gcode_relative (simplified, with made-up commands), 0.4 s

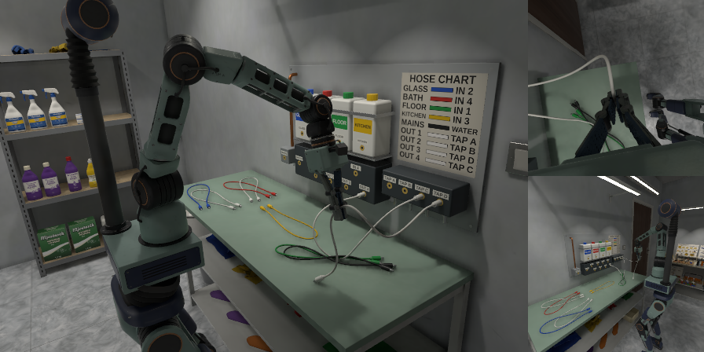R 419 -298 288, 2 -30 -95, -100 -10 1, 4. Base. Camera -195 -960 700, 48 82 -32, 85 -52 -6

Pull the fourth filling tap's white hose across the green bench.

G91 G1 X2.4 Y-33.2 Z-78.7 A0.0 B-0.1 C-0.2 S0.6
